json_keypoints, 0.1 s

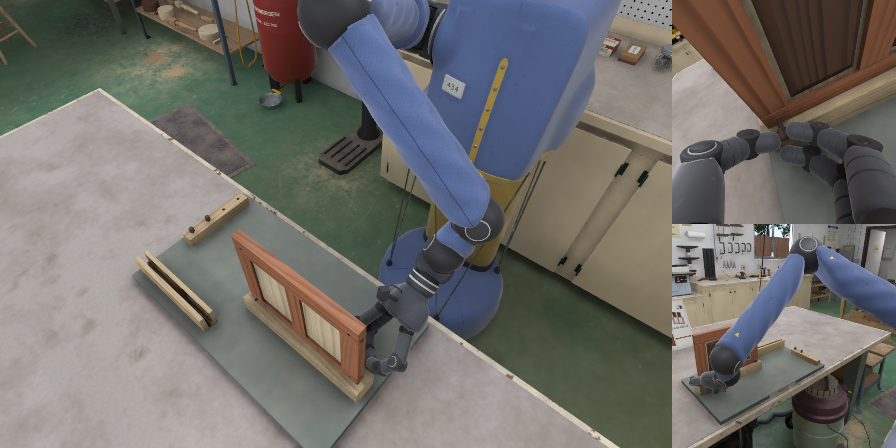R 827 170 65, 80 -9 -59, -37 -85 -37, 1, tips 0 -15 159, 15 11 160, -15 6 159. Base. Camera 1107 356 890, -48 -42 -77, -63 77 -3
{"arm": {"points": [730.4, 180.6, 135.3, 830.7, 178.7, 68.7, 822.9, 160.5, 60.8], "thumb": [0.0, -15.1, 158.7], "index": [15.2, 11.4, 160.4], "middle": [-15.2, 6.1, 158.8]}, "base": [0.0, 0.0, 0.000]}

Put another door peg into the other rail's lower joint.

{"arm": {"points": [735.6, 179.8, 134.7, 835.8, 177.6, 67.9, 828.2, 160.2, 60.3], "thumb": [0.0, -12.4, 157.4], "index": [15.2, 6.9, 157.8], "middle": [-15.2, 6.4, 159.0]}}
